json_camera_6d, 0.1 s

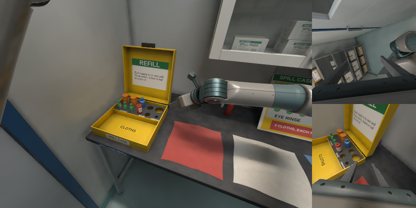R 106 -2 656, -34 16 93, 89 -27 37, 52. L -291 -61 -174, -22 97 -8, 37 16 92, 128. Base. Head -2 36. Camera 514, 0 -81 -59
{"right": {"position": [0.106, -0.002, 0.656], "rotation": [-0.311, -0.949, 0.046, 0.886, -0.272, 0.375], "gripper": 0.052}, "left": {"position": [-0.291, -0.061, -0.174], "rotation": [-0.904, -0.170, 0.393, 0.367, 0.162, 0.916], "gripper": 0.128}, "base": [0.000, 0.000, 0.000], "head": [-0.036, 0.629]}

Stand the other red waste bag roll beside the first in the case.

{"right": {"position": [0.166, 0.009, 0.653], "rotation": [-0.227, -0.970, 0.087, 0.943, -0.197, 0.267], "gripper": 0.052}, "left": {"position": [-0.291, -0.061, -0.174], "rotation": [-0.904, -0.170, 0.393, 0.368, 0.161, 0.916], "gripper": 0.128}, "base": [0.000, 0.000, 0.000], "head": [-0.037, 0.629]}
